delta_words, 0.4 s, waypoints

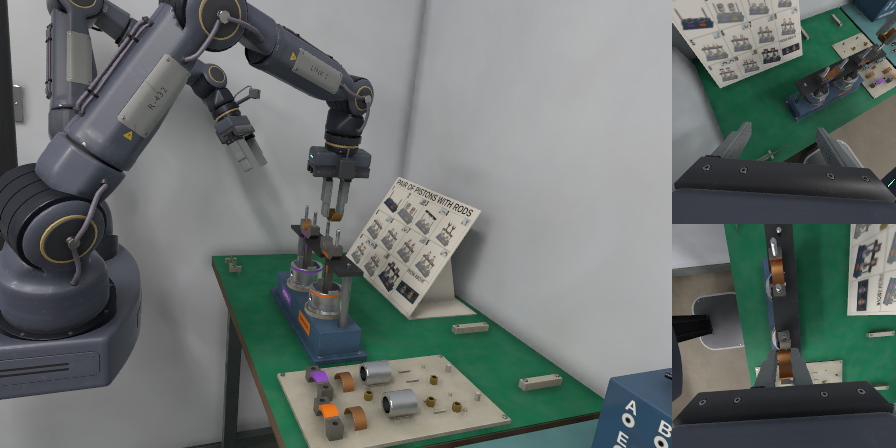R 15 221 944, -4 99 11, 94 0 35, 19. L -184 186 1218, 56 82 -12, -21 0 -98, 92. Base. Camera 484, 3 25 97, 100 -10 0

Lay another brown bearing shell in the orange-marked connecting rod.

R right 2 down 38 near 1 tipaway 1 close 19 L right 0
